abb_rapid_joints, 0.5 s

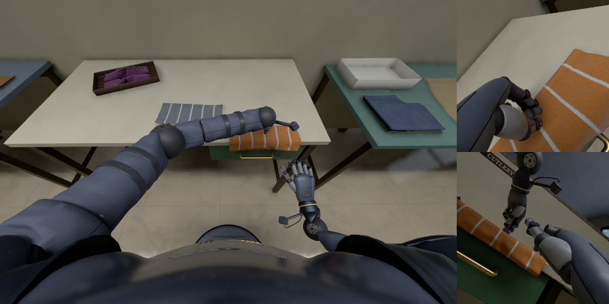R joints -28 49 -32 112 -103 -49 133, 397 -257 816, 83 7 -55, 54 4 84, 0, tips 64 95 80, 23 81 105, 5 84 111, -13 78 106, -32 68 91. L joints 65 -7 -84 65 28 -62 61, 591 -176 857, 8 -3 -100, -94 34 -8, 3, tips 15 -38 124, 23 -56 126, 6 -56 125, -10 -40 66, -22 -39 60. Torso joints 705. Base. Head 0 57. Camera 120 0 1403, 54 0 -84, 0 -100 0
T_ROB_R: MoveAbsJ [-27.6,48.7,-31.6,112.1,-103.1,-48.8,133.5], vmax, fine, tool0;
T_ROB_R: g_MoveTo 0.0;
T_ROB_R: Set_thumb [64.1,95.5,80.0];
T_ROB_R: Set_index [23.4,80.6,104.6];
T_ROB_R: Set_middle [4.5,84.3,111.0];
T_ROB_R: Set_ring [-13.3,78.5,105.7];
T_ROB_R: Set_little [-31.8,68.4,91.1];
T_ROB_L: MoveAbsJ [64.9,-6.7,-84.5,64.6,28.4,-62.2,60.8], vmax, fine, tool0;
T_ROB_L: g_MoveTo 2.9;
T_ROB_L: Set_thumb [14.8,-37.9,124.3];
T_ROB_L: Set_index [23.3,-55.8,125.6];
T_ROB_L: Set_middle [6.3,-55.8,125.2];
T_ROB_L: Set_ring [-9.9,-40.2,66.1];
T_ROB_L: Set_little [-21.7,-39.0,60.0];
Set_torso [704.9];
Set_base [0.0,0.0,0.0];
Set_head [0.0,57.3];

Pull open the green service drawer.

T_ROB_R: Set_thumb [64.3,95.8,80.0];
T_ROB_R: Set_index [23.4,80.5,104.6];
T_ROB_R: Set_middle [4.5,84.1,111.5];
T_ROB_R: Set_ring [-13.3,78.6,105.8];
T_ROB_R: Set_little [-31.8,68.3,91.2];
T_ROB_L: MoveAbsJ [65.5,-8.1,-83.7,59.9,29.7,-59.7,58.1], vmax, fine, tool0;
T_ROB_L: Set_middle [6.3,-56.0,125.3];
T_ROB_L: Set_ring [-9.9,-40.3,65.3];
T_ROB_L: Set_little [-20.8,-39.3,59.5];
Set_base [0.2,0.0,0.0];
